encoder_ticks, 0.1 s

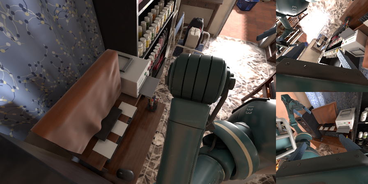R joints 85 43 -16 119 -57 82 23, 278 -100 428, 8 92 -37, 96 -17 -22, 110. L joints 45 118 14 108 -21 91 10, 221 281 439, 41 -58 -70, 56 77 -31, 110. Torso joints 499. Camera 52 517 719, 55 -20 -81, -35 -94 0
3012,2536,1864,3408,1403,2976,2311,110,2564,3388,2210,3276,1808,3085,2164,110,499

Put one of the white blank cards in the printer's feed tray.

3012,2535,1864,3407,1402,2976,2310,110,2549,3369,2204,3281,1834,3088,2165,110,499
